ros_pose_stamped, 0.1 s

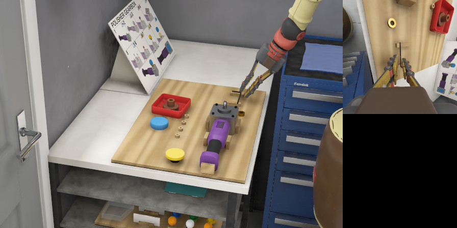R 447 -304 59, 49 -2 -87, 87 -3 49, 12. Base. Camera 385 1549 943, 15 -87 -48, -98 -19 2
pose: {position: {x: 0.4474, y: -0.3036, z: 0.0589}, orientation: {x: 0.698, y: 0.670, z: 0.175, w: 0.182}}
gripper: {position: 0.0123}
base: {forward: 0.0000, left: 0.0000, turn_left: 0.000}

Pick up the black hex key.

pose: {position: {x: 0.4472, y: -0.3048, z: 0.0566}, orientation: {x: 0.701, y: 0.666, z: 0.176, w: 0.183}}
base: {forward: 0.0000, left: -0.0001, turn_left: 0.000}
